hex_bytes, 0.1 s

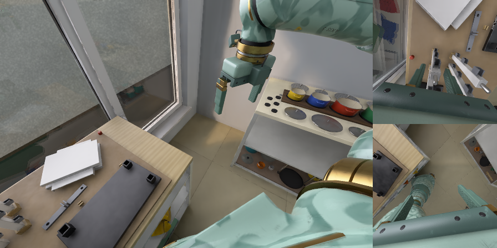R 140 229 310, 0 100 0, 90 0 44, 110. L -681 427 139, 0 100 0, 83 0 -56, 46. Base. Head -26 45. Camera 640, 0 71 71, 100 0 0

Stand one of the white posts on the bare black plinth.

800800800800800800000800800800800800800F1F800800800800800
